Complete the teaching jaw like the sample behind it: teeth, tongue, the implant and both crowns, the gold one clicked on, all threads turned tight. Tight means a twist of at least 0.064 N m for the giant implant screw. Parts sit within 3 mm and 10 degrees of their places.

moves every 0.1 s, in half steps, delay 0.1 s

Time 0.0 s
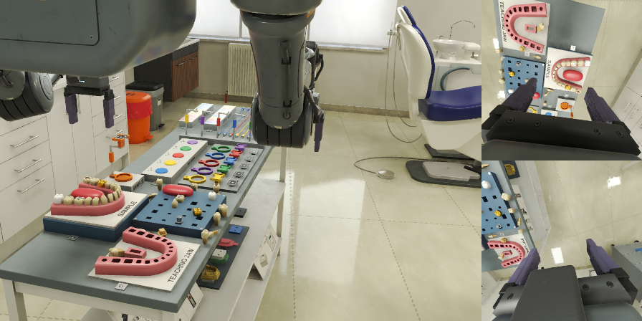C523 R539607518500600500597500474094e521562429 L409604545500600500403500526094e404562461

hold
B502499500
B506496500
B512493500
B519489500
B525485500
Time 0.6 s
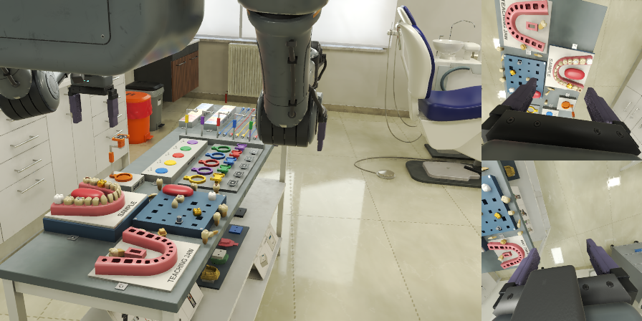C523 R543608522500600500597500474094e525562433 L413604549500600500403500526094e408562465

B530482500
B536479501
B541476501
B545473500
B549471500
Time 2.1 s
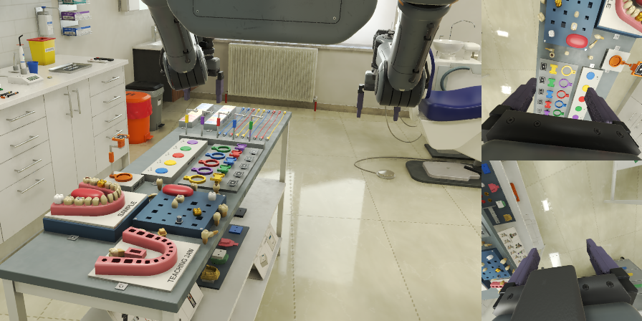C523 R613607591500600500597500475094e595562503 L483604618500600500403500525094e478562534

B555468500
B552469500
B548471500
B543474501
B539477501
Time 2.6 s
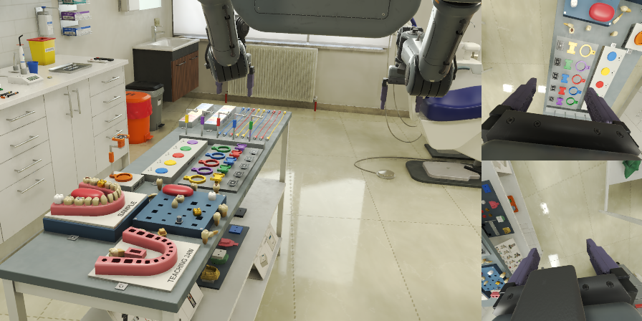C523 R634607612500600500597500475094e614562522 L504604639500600500403500525094e497562553

B534480500
B529483500
B523487500
B517490500
B511493500
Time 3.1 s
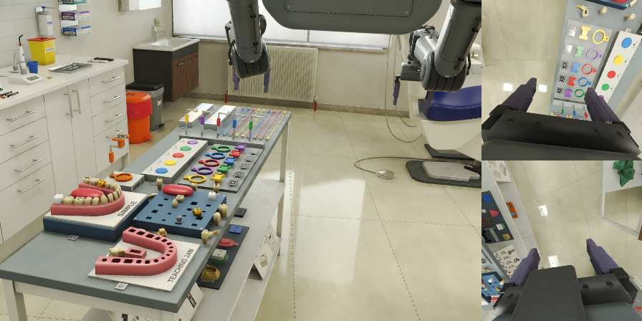C523 R648607627500600500597500475094e630562538 L517604653500600500403500525094e513562568

hold
hold
hold
hold
hold
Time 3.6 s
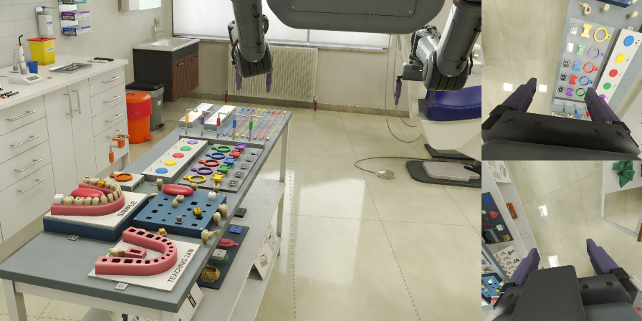C523 R648607627500600500597500475094e631562539 L518604653500600500403500525094e514562569

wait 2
L498502498
L491508496500500502500
L479516490501500504500
L466526485501498506500
L454534478500498510500
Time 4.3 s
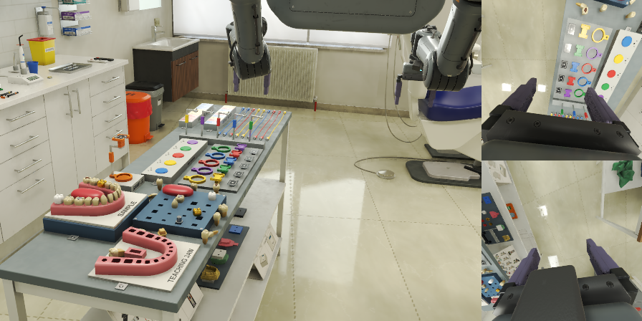C523 R649607627500600500597500475094e631562539 L514608652497600501403497524094e511564567

L444542472501500512500
L434548464501500512500
L428552455501502514500
L423556448502504516500
L419556441502506518500
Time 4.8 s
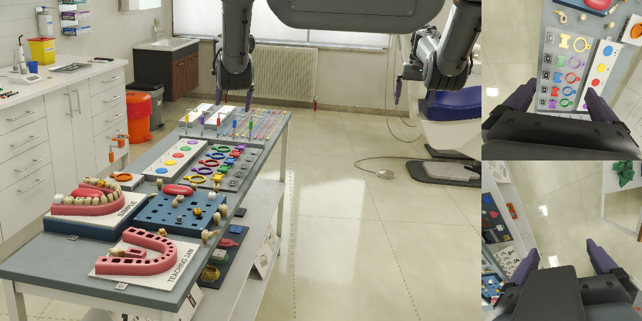C523 R649607627500600500597500475094e631562539 L496621641484599502405484526094e498571555

L417554433501508520500e423522425
L420554426498512519500e420514420
L422552419498516519500e418504420
L427548412496520517500e416496419
L433546404493522516500e418488418
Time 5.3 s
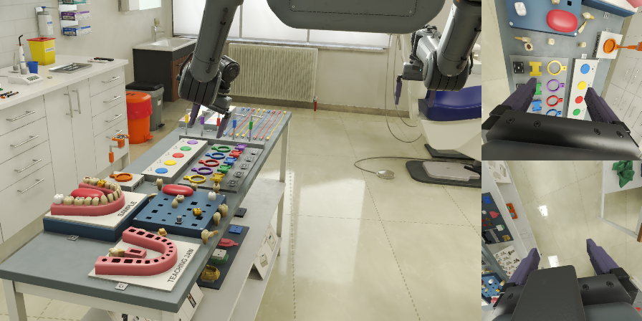C523 R648607627500600500597500475094e631562539 L474635620467594504413468538094e476574534

L442544398493526514500
L451540392491528512500
L460536388488530509500
L468532384485530505500
L473528381482530502500
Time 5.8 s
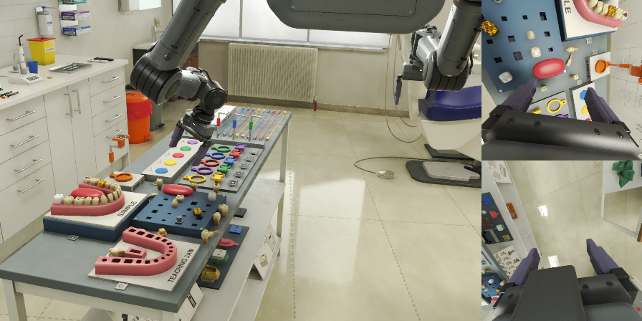C523 R649607627500600500597500475094e631562539 L461646590458591505431465563094e453564514

L482524377480528501500
L488520376479528499500
L491514377479526497500e447442467
L492508383478524495500e453444476
L497504388478520495500e463450480
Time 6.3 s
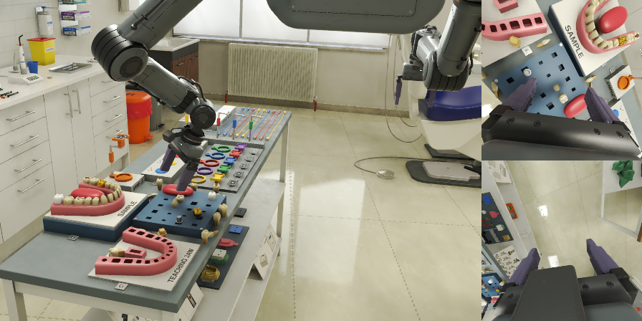C523 R648607627500600500597500475094e631562539 L458651556461592498449480584094e438548503

L499502396480518494500
L500498408482516494500
L499494422484512493500
L500494436487508495500e487476495
L500496453489506496500
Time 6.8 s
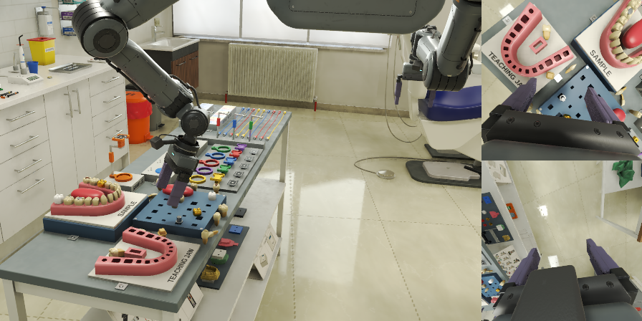C523 R648607627500600500597500475094e631562539 L457650532465593488461497592094e431537500

L500496471493504497500
L501498485
hold
hold
L500502502500500500460
L500514500500502500460
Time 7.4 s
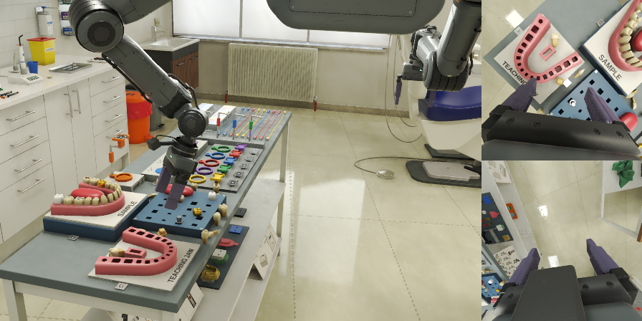C523 R649607627500600500597500475094e631562539 L457649528465593486463500593094e430535500

L500528498498502500460
L498542498498502500500
L500550498500504500460
L499544496500504500463
L500528498
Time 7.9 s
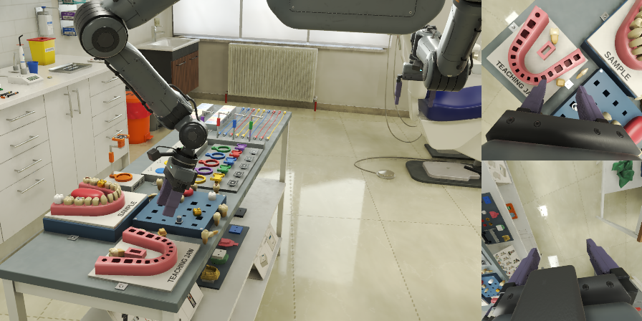C523 R649607627500600500597500475094e631562539 L457659527465593486465501594044e432540503

L500514500
hold
hold
hold
hold
L500512500500498500500
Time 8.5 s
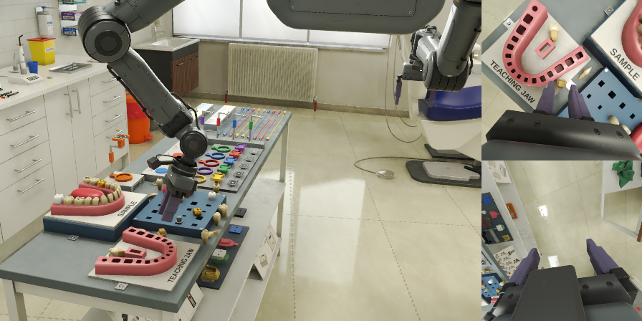C523 R649607627500600500597500475094e631562539 L457662527465593486465501594029e432541504

L498528500
L496536501500496500500
L494536499
L493530497
L493522497
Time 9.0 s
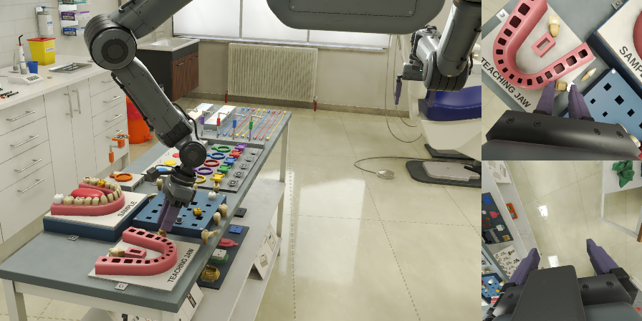C523 R649607627500600500597500475094e631562539 L456670527465593485463501593029e435545505

L494512499
hold
hold
L500500500502500500496
hold
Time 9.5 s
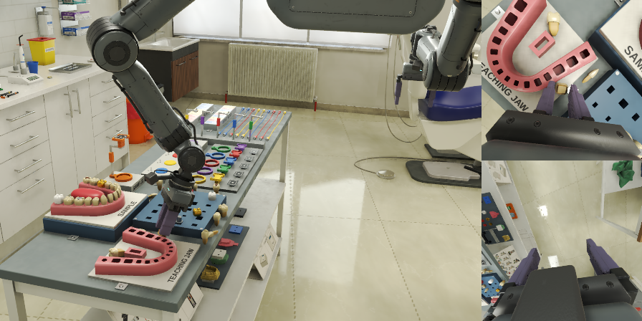C523 R649607627500600500597500475094e631562539 L455672527465593486463500593029e436546505

hold
hold
L500498500498500500496
hold
L500500500500500500496
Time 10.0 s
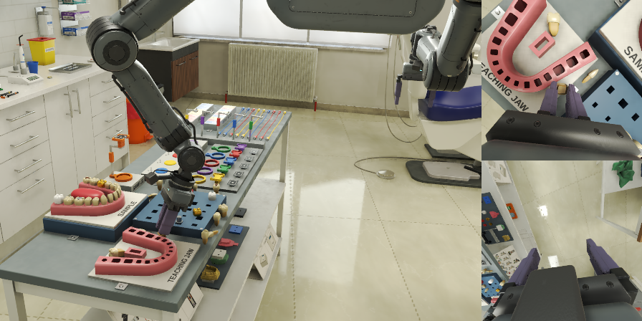C523 R649607627500600500597500475094e631562539 L455672527465593486463501593021e436546505

hold
L500500500500500500496
hold
L500502500500500500496
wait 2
L500484500500498500500
L498466498502492500500
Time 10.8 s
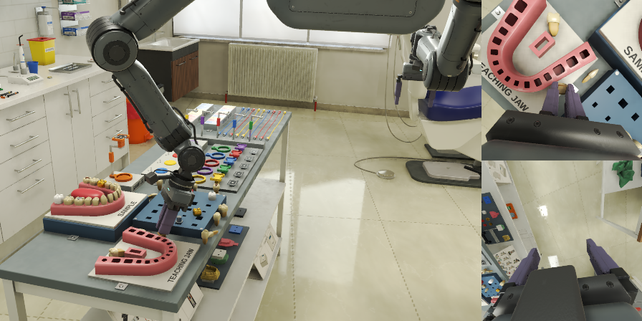C523 R649607627500600500597500475094e631562539 L455671527465593485463500593017e435546505

L490462492502474498500
L484466485501456496500
L481470482502446498500
L478476483500440500500
L480480482498440500500
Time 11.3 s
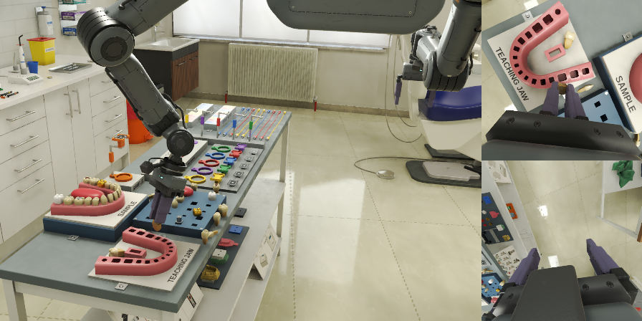C523 R648607627500600500597500475094e631562539 L451662524475594475429500570017e436542494

L482484484497446503500
L487498489497462503500
L495512495498480500500
L500512498498492500500
hold
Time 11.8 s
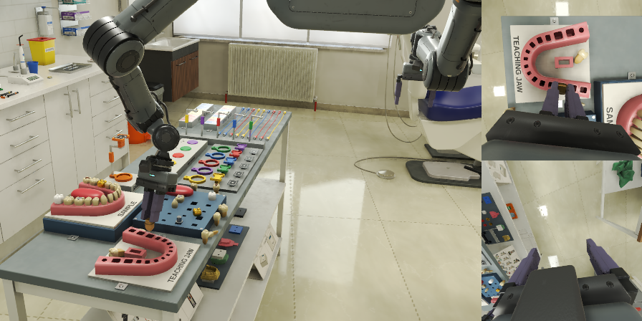C523 R649607627500600500597500475094e631562539 L448662521483593466411501545017e441546490

hold
hold
hold
L498508502503504503500
L498516502504508507500
L500518502
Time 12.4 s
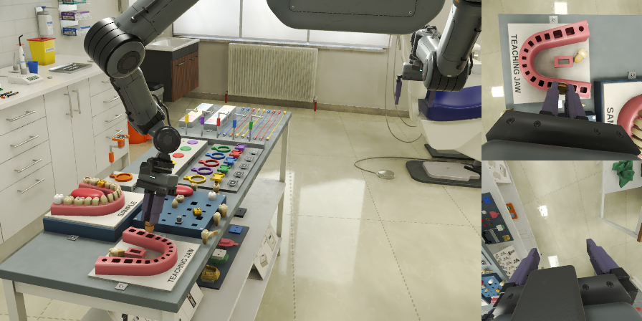C523 R648607627500600500597500475094e631562539 L448663521481593467412498547017e441546490

L500518502
L500518500502500502500
L500520500
L500522500500500500500
L500520502
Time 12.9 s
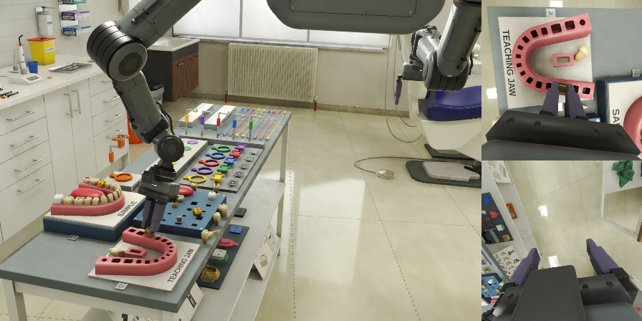C523 R649607627500600500597500475094e631562539 L448669521478592469413496549017e442549492

L500512500
hold
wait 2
L500500500500500500510
L500500500500500500505
hold
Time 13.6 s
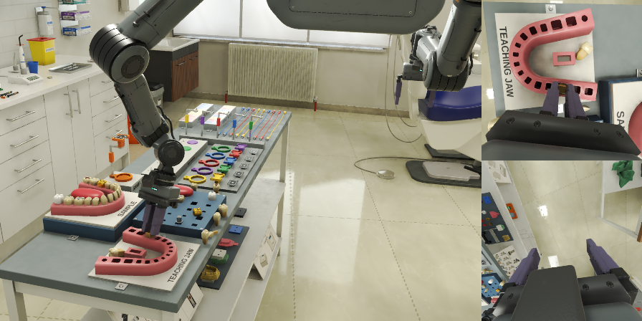C523 R649607627500600500597500475094e631562539 L448670521478592469413496548017e443549493

hold
hold
hold
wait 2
L500484502
L504468509502498500513
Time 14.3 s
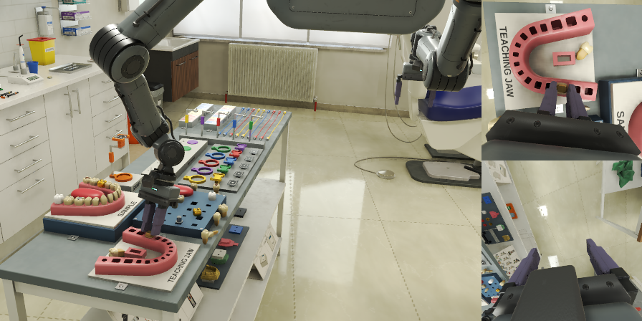C523 R649607627500600500597500475094e631562539 L448670521478592469413496548022e443549493

L513470532506490501500
L527480555509484502500
L541492579513478501500
L546500594515474501500
L547502598516472498500
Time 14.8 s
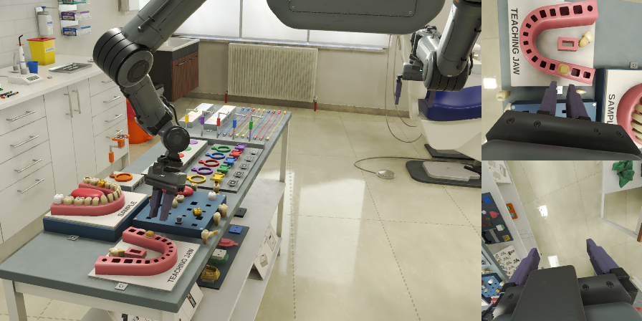C523 R649607627500600500597500475094e631562539 L455664535482595474407492536022e448555494

L547500598516472498500
L546500596514472499500
L547502598514472499500
L547502598514472499500
L546502596514470497500
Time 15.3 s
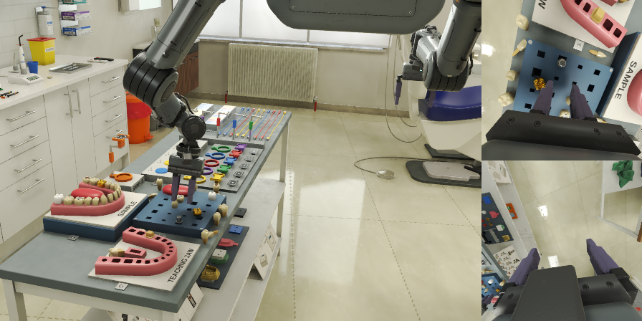C523 R649607627500600500597500475094e631562539 L468665562489598483401490508035e460567505

L548500596514470497500
L549500598514472497500
L547500598513472495500
L546500596513472495500
L542500587511474495500
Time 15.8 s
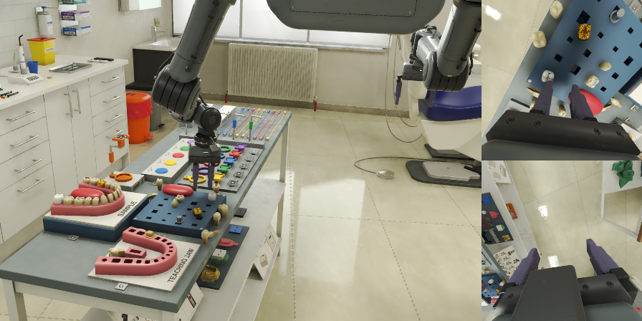C523 R649607627500600500597500475094e631562539 L481665589496600493402495479035e472574520

L538500576509476494500
L525500554507482496500
L516500533506490499500
L507502515
hold
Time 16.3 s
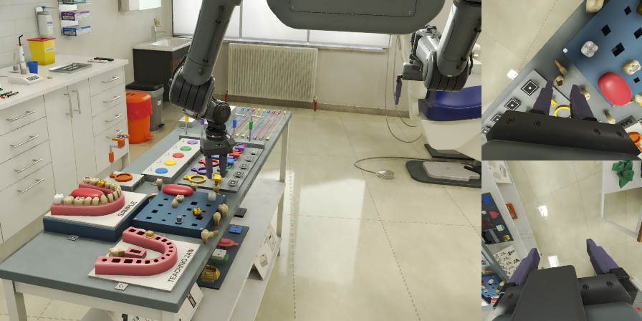C523 R649607627500600500597500475094e631562539 L489665604500600499407500463035e477575528

hold
hold
hold
L500506500500508500500
L500512500500518498500
L500520500500532498500
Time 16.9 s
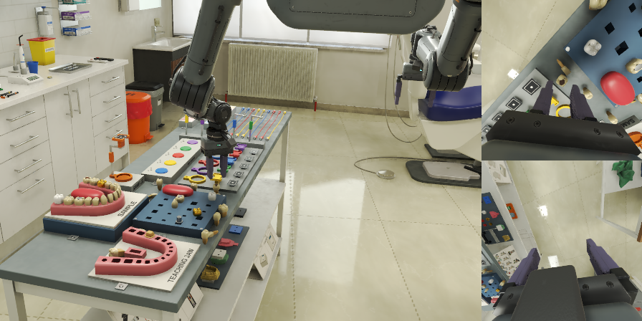C523 R649607627500600500597500475094e631562539 L489666604500600500406500466035e476575528

L500526500500540500500
L500530498500534500500
L500530500500524500500
L500526500500514500500
L500520500500504500496
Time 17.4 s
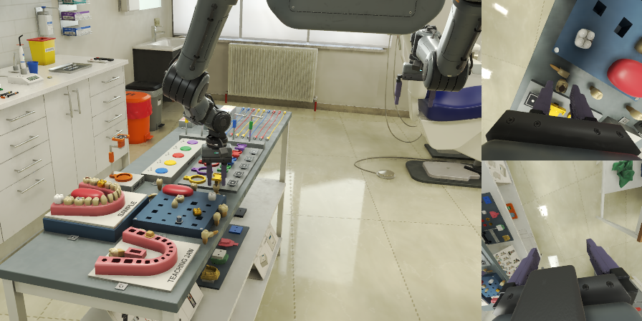C523 R648607627500600500597500475094e631562539 L489674605500600499400500495035e472573534

L500512500
hold
L500500500500500500496
hold
L500500500500500500496
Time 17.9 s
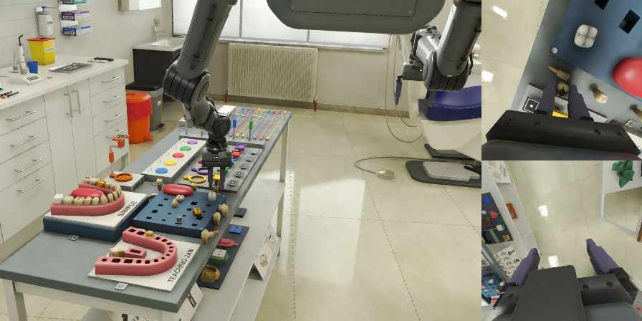C523 R649607627500600500597500475094e631562539 L489676605500600499400500496027e472573535

hold
L500498500500500500496
hold
L500500500500500500496
hold
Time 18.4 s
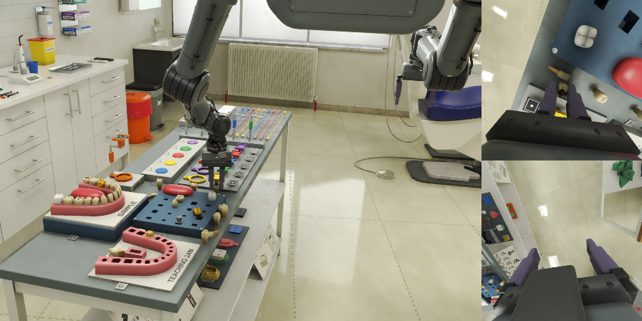C523 R649607627500600500597500475094e631562539 L489676604500600499400500496022e472573535

hold
L500482500
L500464498e489496486
L496448491500498500500
L488438482500492500500
L472448459500484500500
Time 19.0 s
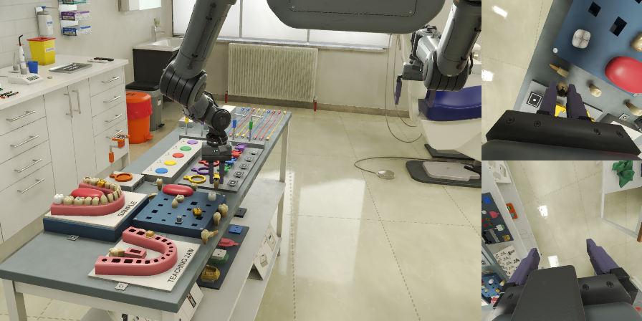C523 R648607627500600500597500475094e631562539 L488667603500600500400500494022e470573529

L457464438500476500500
L445484422498470500500
L442498415498466500500
L439504411500466500500
L439506411500466500500
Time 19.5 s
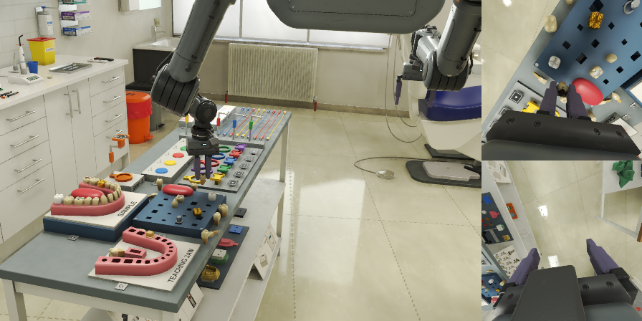C523 R649607627500600500597500475094e631562539 L475660585500600500405500469022e467571507

L439506413500466500500
L439506413500466500500
L439504413500466500500
L441504413500466500500
L442504415500466500500
